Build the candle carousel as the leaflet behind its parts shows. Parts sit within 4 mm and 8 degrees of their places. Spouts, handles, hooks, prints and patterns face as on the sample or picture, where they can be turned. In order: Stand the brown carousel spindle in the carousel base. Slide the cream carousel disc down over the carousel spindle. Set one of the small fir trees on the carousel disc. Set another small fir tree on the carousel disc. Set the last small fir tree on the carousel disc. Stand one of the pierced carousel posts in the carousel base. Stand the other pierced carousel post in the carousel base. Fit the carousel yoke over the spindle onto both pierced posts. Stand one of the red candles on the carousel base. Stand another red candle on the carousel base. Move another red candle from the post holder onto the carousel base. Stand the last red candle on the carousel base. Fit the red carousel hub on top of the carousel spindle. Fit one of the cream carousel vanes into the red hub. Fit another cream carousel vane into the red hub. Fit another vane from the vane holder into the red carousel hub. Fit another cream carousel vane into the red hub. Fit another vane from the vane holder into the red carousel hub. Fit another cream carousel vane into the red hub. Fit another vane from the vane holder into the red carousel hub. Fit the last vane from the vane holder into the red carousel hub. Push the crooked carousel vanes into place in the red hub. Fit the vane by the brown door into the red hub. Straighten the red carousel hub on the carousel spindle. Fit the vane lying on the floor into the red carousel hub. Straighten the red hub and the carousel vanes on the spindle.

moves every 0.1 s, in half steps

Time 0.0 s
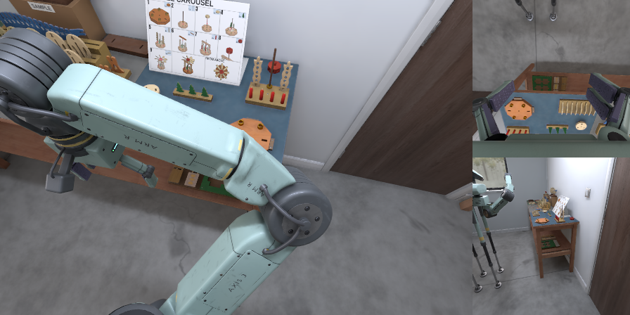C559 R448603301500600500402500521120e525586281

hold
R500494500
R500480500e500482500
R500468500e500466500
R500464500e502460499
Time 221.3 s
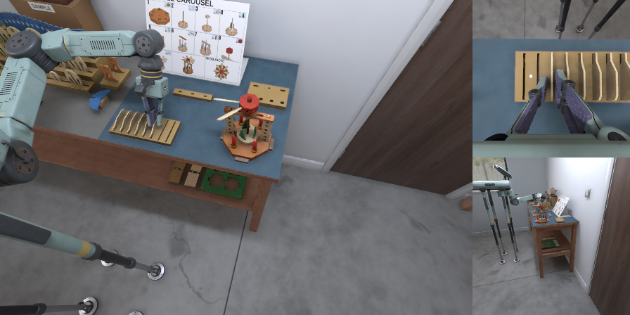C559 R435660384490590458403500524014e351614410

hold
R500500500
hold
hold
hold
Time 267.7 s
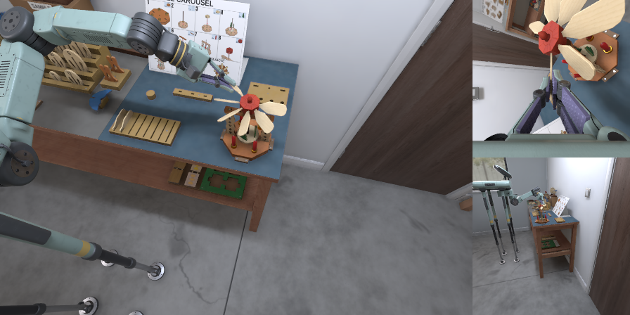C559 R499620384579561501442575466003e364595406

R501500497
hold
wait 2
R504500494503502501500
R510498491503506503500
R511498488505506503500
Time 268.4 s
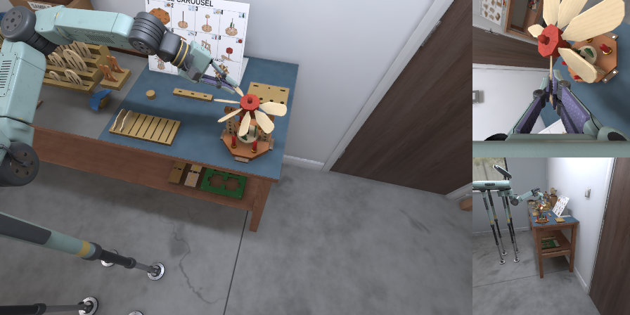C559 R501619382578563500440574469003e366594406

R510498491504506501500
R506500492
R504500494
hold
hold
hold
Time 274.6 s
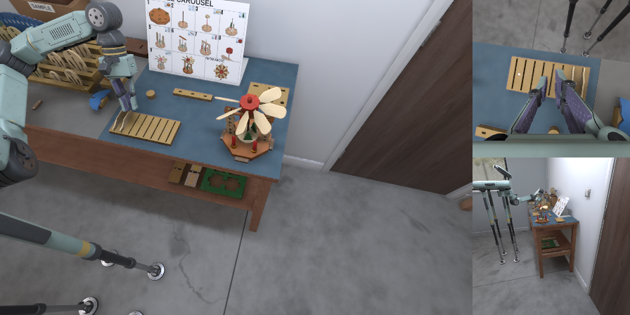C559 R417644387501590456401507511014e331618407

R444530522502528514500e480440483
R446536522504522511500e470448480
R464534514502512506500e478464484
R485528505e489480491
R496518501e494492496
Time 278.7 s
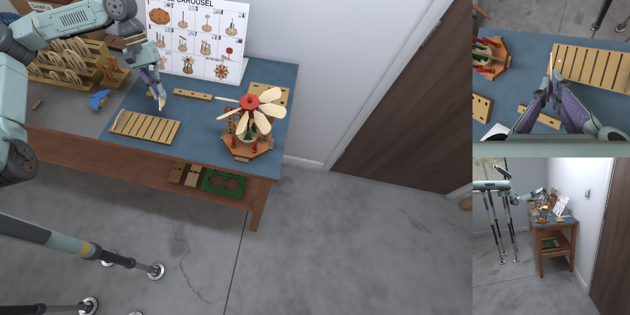C559 R445637395528586459405530498003e340606407

R592464506505474469500
R594464505505474469500
R595464501507474470500
R592466500508474472500e523480499
R594468497510476472500e524474496
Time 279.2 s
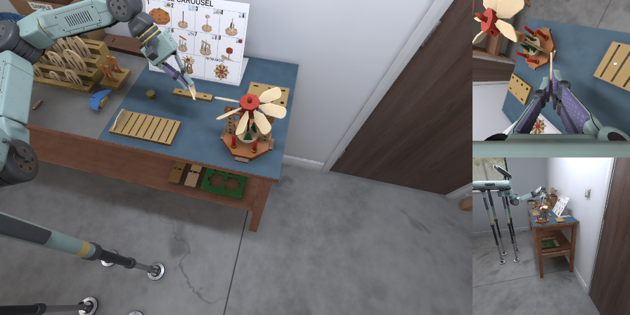C559 R469628395557577472418554480003e347604408

R593470495512476471500
R594470493512474471500
R591470490512476473500
R581476478508482480500e545464490
R567484468506490487500e552488498
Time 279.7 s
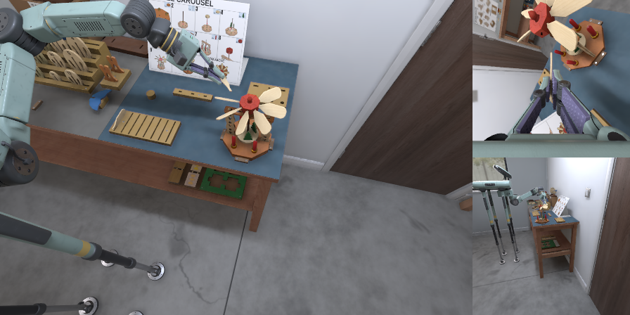C559 R493620393577564492437572471003e357595406

R543492471e540498500
R524500476501498497500e523498499
R508502485e508496498
Re504498499
R502500499
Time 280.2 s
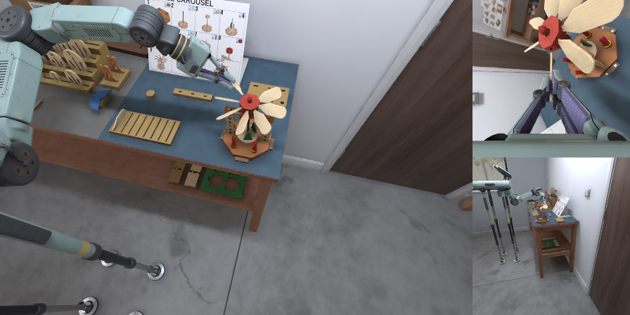C559 R499619387578562495440574471003e363594406

R500500500
hold
hold
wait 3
R503502497
R506502494
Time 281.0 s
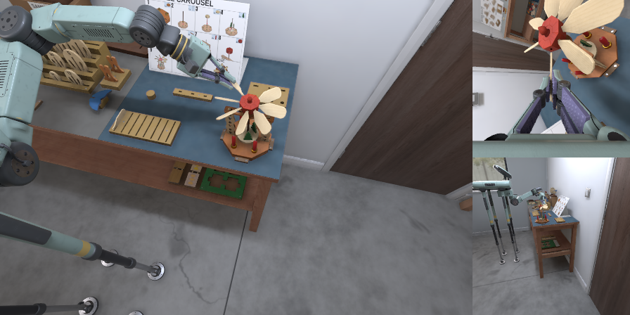C559 R500619387578562495440574471003e363594406

R508502491
R506500492
R504500492
R504500492500502500500
hold
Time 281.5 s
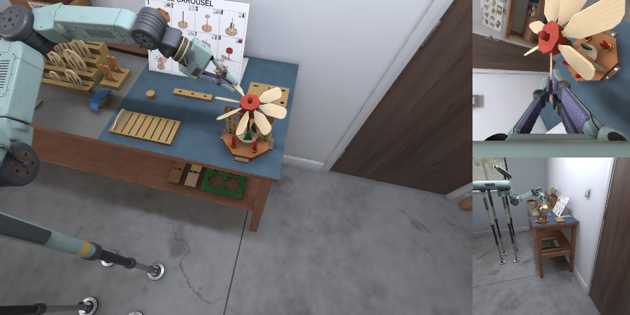C559 R501619385578562494439574471003e365593405

hold
hold
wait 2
R502500493500498500500e503502501
R502500487500496500500e506500500
R503500484502494499500e511504501
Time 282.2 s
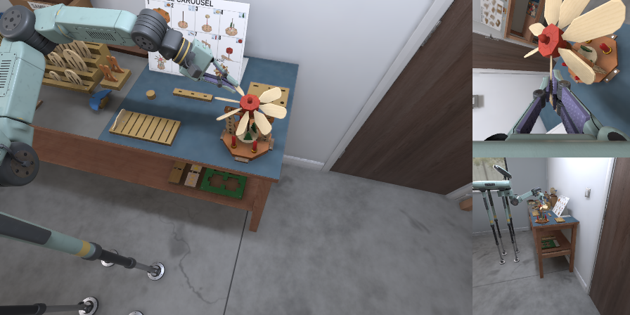C559 R501620383578562496440574470003e366594405

R504500486e509504501
R503500491502498499500e506502500
Re504500499
hold
hold
hold
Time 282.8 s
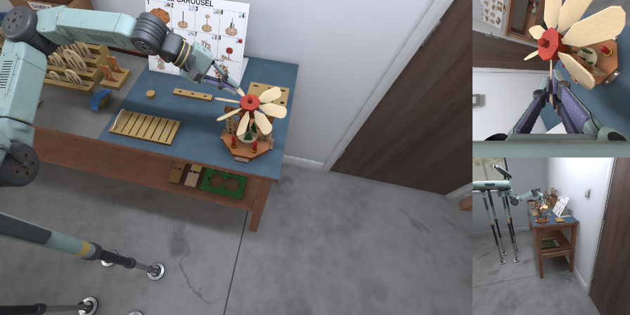C559 R502620382579562498441575470003e367594405

R496500495500492500510e497494499
R491500492498482501508e503492497
R487500487498474501500e505490496
R486502483499468498500e511490494
R488502481499464498500e520494496
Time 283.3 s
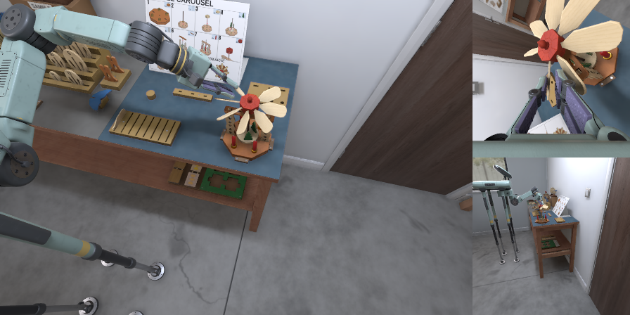C559 R500620379578562511447575460014e368592405

R487502479499462498500e532496494
R488502481499462498500e541502495
R489502478499462498500e550502492
R491502478499462498500e561504489
R495502477499462498500e568504484
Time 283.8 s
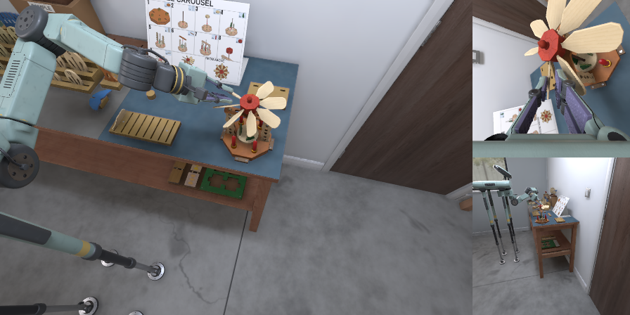C559 R497620374571560536465575444014e379593403

R496502476499462498500e574506481
R496502476499462498500e579510477
R498502475499464498500e579512472
R500502479500466500500e570502469
R501502483500474500500
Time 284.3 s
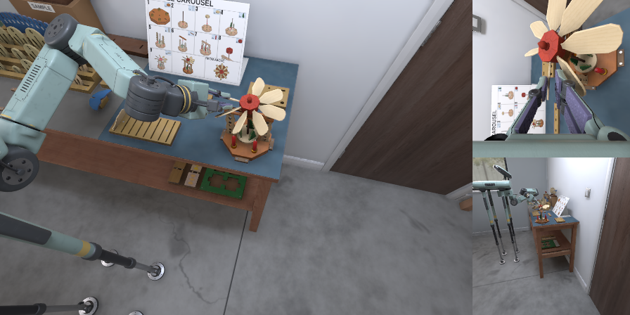C559 R496620368557559557486575436014e398595397

R500500487500480500500
R499502492500488500500
R501500497
R501498502
R501496504
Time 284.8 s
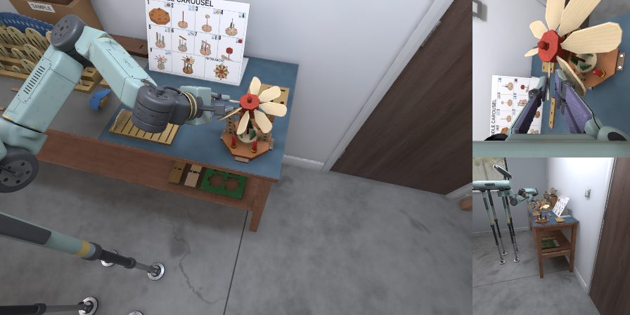C559 R496620366551559563493575435014e403593393

R501496504
hold
hold
hold
R493492492
R484482482
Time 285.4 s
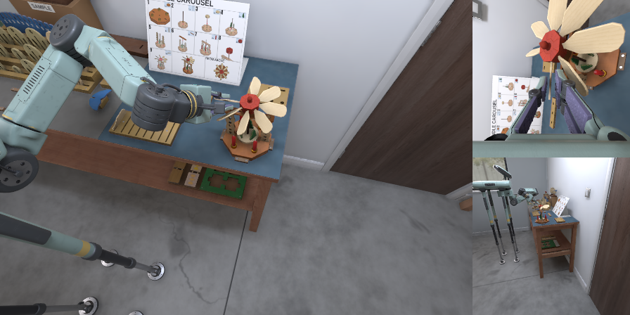C559 R496619366551559563493575435014e403592393

R470470472
R459468469
R439486488496510501500
R426512511490520501500
R426526526484528503500e402560567
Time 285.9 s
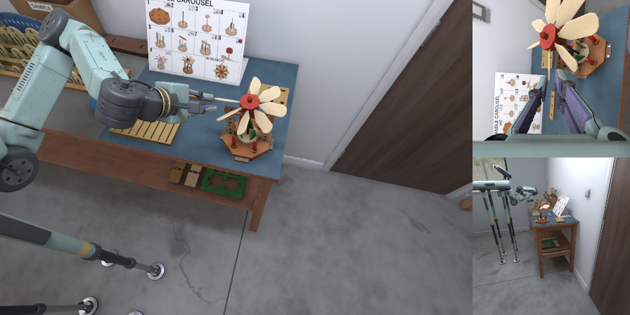C559 R483615362555561557488574433014e394592397

R437526525483532506500e403574563
R446524522483534507500e405578552
R444524522483536507500
R445524520483536507500
R445522520484534509500
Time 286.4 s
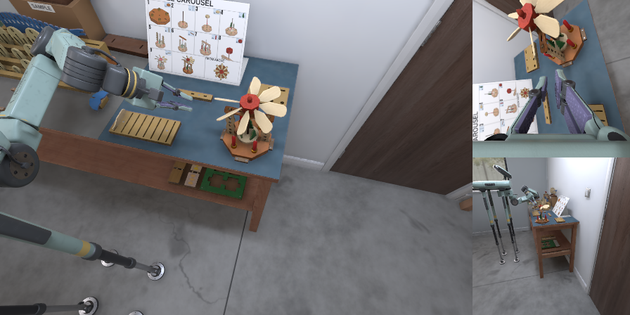C559 R467621368565570528463562431014e369612410

R444524520484536509500
R444524520485536511500
R444524520485534513500e443574499
R444522520487534513500e454566494
R445522520488536514500e462558493
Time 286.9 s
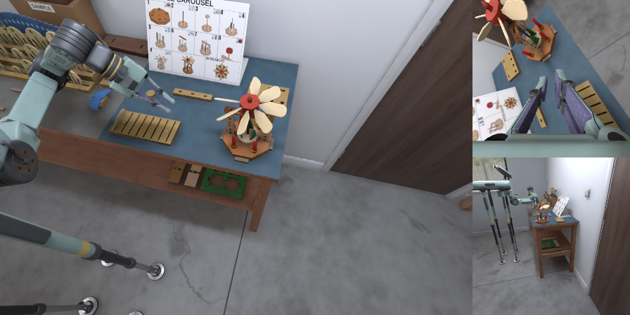C559 R452627373562578498437549440014e351632411

R444524520488536516500
R444524520490534516500
R444524520490534516500
R442524521493536517500e466504492
R444522520493536519500e452476494
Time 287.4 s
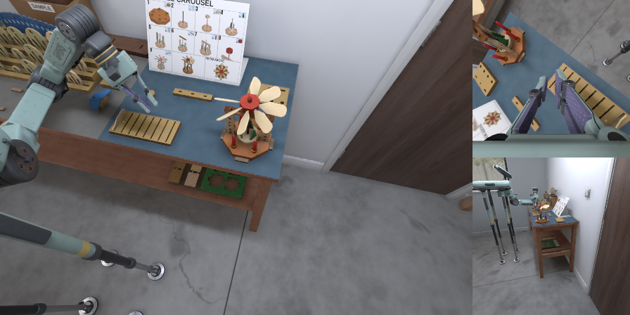C559 R437634378546584473415534460014e342641409

R442522521495536518500e449454493
R442522521495536518500e451452493
R442522523495536518500e455446491
R442522523497536518500e462442491
R442522521500534519500
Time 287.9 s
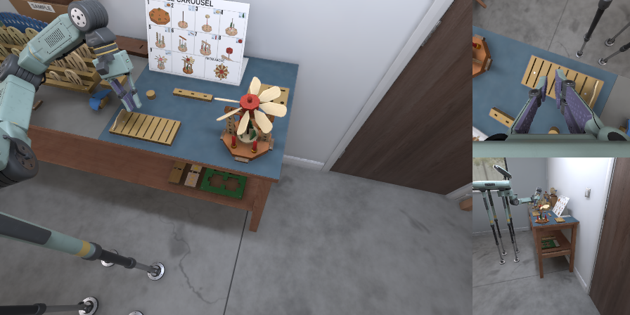C559 R422639384521588458402518490014e330629407

R442522521500534519500e478440490
R442522523502534518500e472424486
R440522523504534518500e474424483
R438530524502530514500e472440479
R443536525502522512500e469444476
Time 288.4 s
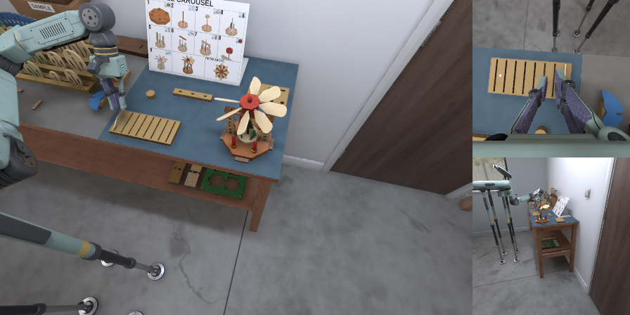C559 R406646390494590456402503519014e323613403

R461536515502512508500e475462481
R483528506e486482490
R496518501e494486494
R499508503e496480493
R500502500e499486496
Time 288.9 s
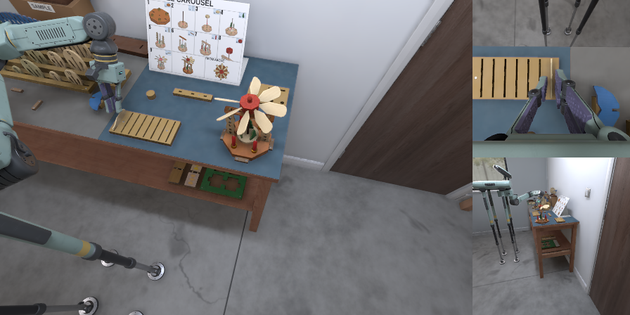C559 R401652392489590458403500524014e319607400

Re499494498
hold
hold
hold
hold
R501508502
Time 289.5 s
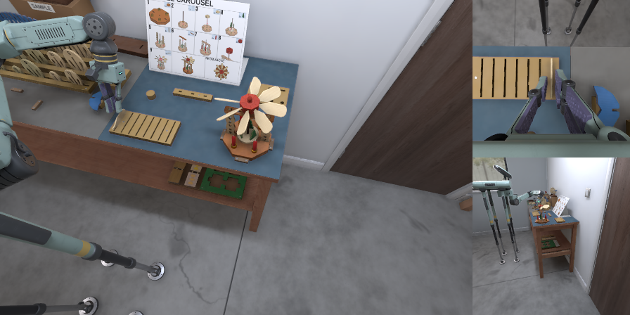C559 R401652392489590458403500524014e319606399

R501516502
R501526502
R500532500
R500530500
R500522500
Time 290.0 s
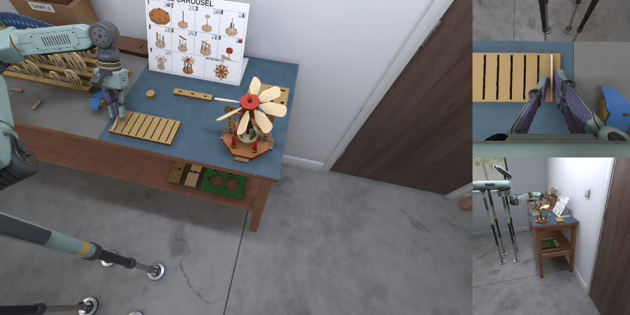C559 R401659392489590458403500524014e319609400

R501512502
R500506500
hold
hold
R500500500500500500486
hold
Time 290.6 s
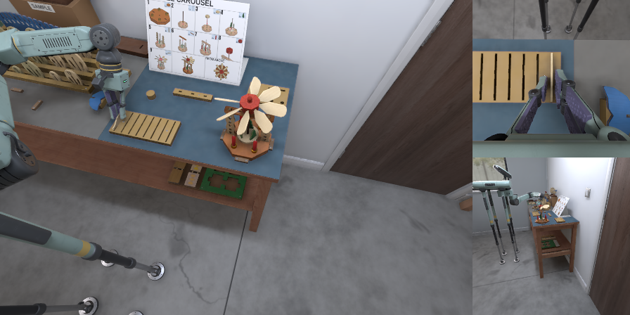C559 R401660392489590458403500524014e319610400

hold
hold
hold
hold
hold
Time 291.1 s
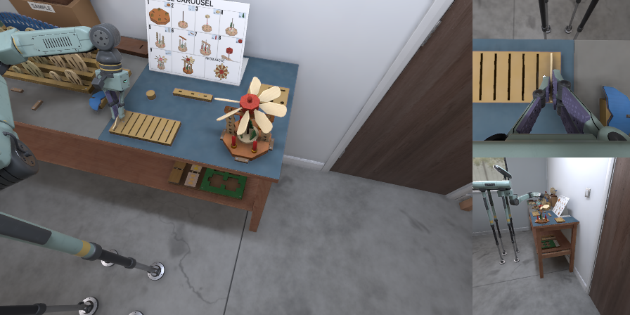C559 R401660392489590458403500524003e319610400

hold
hold
hold
R501486502
R504472501
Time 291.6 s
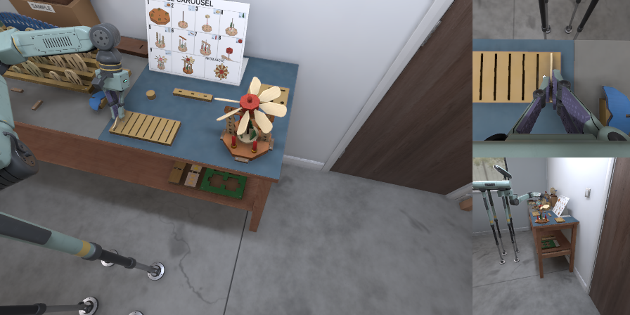C559 R401660392489590458403500524003e319610400

R521458500499500498500
R544452500499498496500
R572454502496490489500e545478515
R593460502496482480500
R601464501498476473500
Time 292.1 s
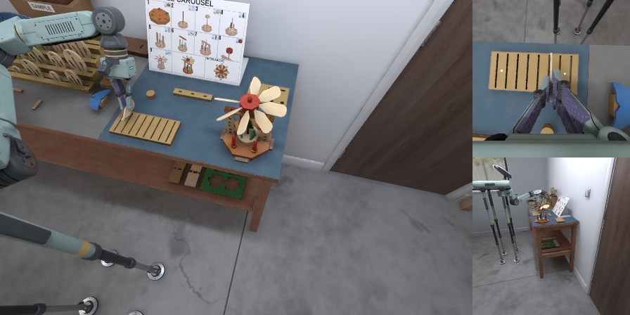C559 R415648393499590456402507518003e328605403

R599466502499474471500
R599468502499474471500
R599468502501474470500e519502507
R602466503503472470500e521498506
R600464504503472470500e518496505
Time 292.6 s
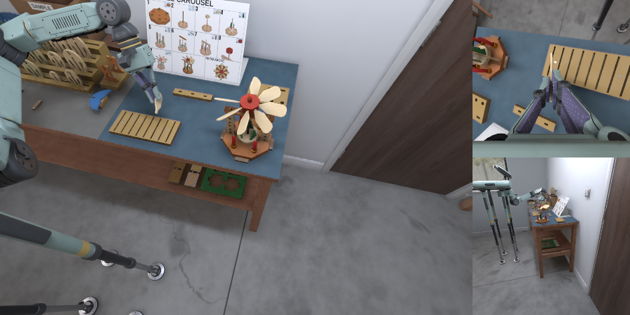C559 R441639393531586459405532496003e335606406

R597464502505474469500
R599464502505474469500
R599464500507472470500
R599464500509472470500
R601464499512472471500
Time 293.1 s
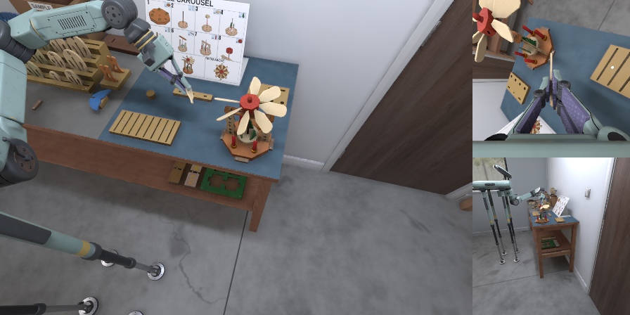C559 R467630393559576475420555477003e342602407

R597464500512474473500
R599462500512474473500
R596464497513476475500e551468494
R587470484509482482500e564498504
R574480474505490490500e564506504
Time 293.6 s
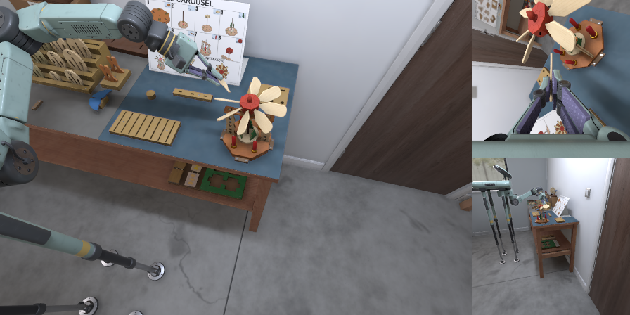C559 R492621392577564495438572469003e356595406

R548490474e546498500
R524496477501498497500
R508498487
R504502492
hold
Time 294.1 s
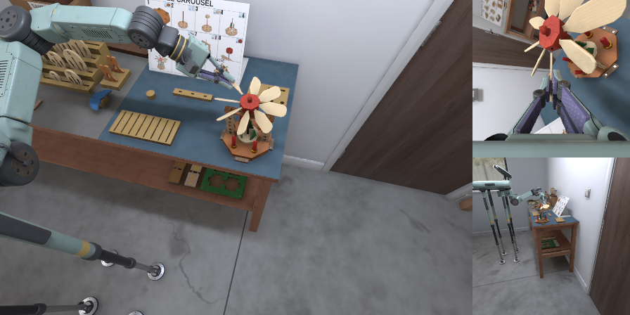C559 R499619387578562498441574468003e363594406

hold
R500500500
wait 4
R503502497499502498500
R504504494497504499500
R506504492
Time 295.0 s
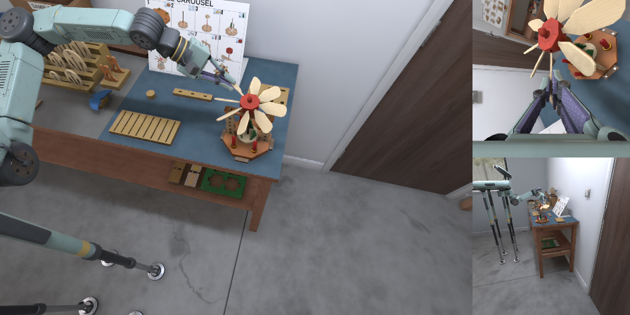C559 R500620386579562496440574468003e363595406

R506500492
R506500492
R504500492
hold
R501500497
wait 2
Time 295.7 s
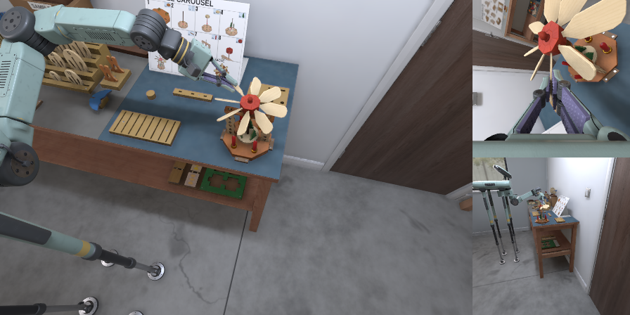C559 R501620384579562496440574468003e365595406

hold
R504500492502500499500e506502500
R506500486e511504501
R508500480503498501500e515506501
R507500483504498501500e517506501
R506502487e513504500
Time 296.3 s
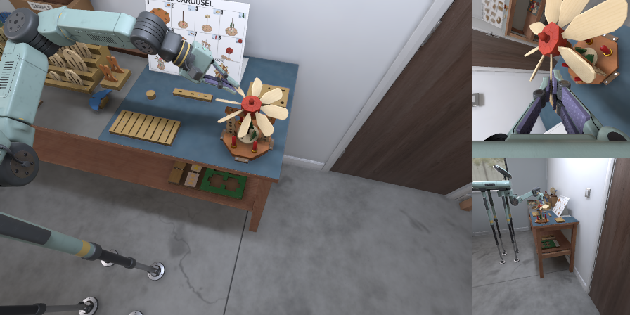C559 R502619382579561498441575469003e367596406

Re509506501
hold
R503504497
hold
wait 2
R501502497
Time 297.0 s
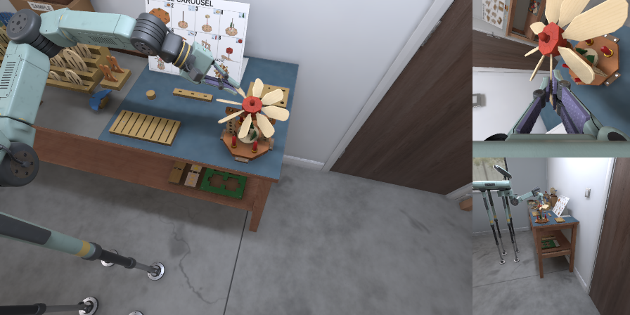C559 R502619381579561498441575470003e368597406

R500500500
R498500501
R499500503
hold
R500498500
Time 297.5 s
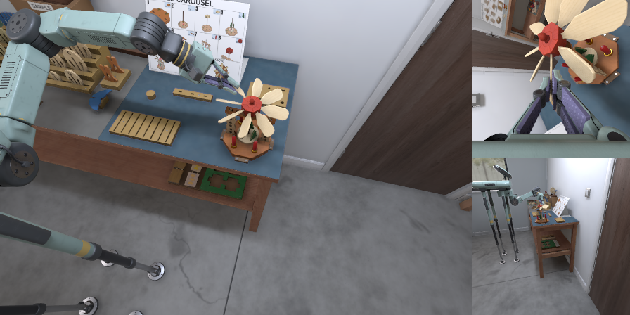C559 R502619382579562498441575470003e368596406

hold
hold
hold
R502500499499500503500
R503500501497500503500
